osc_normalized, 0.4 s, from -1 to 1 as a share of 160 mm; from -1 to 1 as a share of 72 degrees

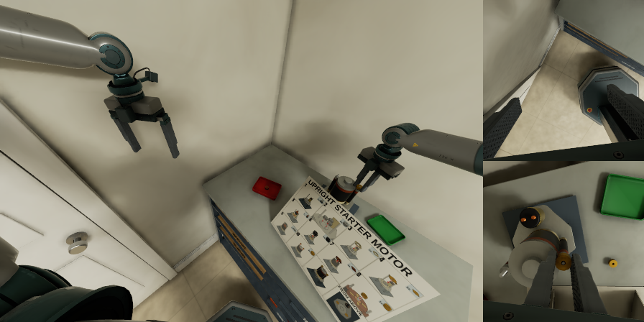R 668 -385 1065, 0 0 -100, -85 -53 0, 22. L 469 370 1290, 0 0 -100, 0 -100 0, 128. Base. Camera 137 17 1612, 72 16 -68, 21 -98 0

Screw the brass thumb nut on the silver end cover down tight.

[-0.002, -0.002, -0.001, -0.001, 0.000, -0.662, 0.99, 0.000, 0.000, 0.000, 0.000, 0.000, 0.000, -1.00, 0.000, 0.000, 0.000]
